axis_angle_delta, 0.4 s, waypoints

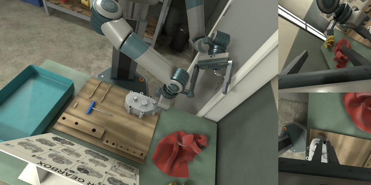R 629 124 79, -13 -2 -99, 93 -34 -12, 15. L 643 289 268, 88 -32 -36, -48 -55 -68, 128. Base. Camera 1041 -102 757, -58 17 -79, 4 98 18

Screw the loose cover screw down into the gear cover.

right position: 0.0 0.0 0.0; rotation: 0.14 0.03 0.99 61.7
left position: 0.0 0.0 0.0; rotation: 0.12 0.99 -0.07 0.1
base: 0.0 0.0 0.0
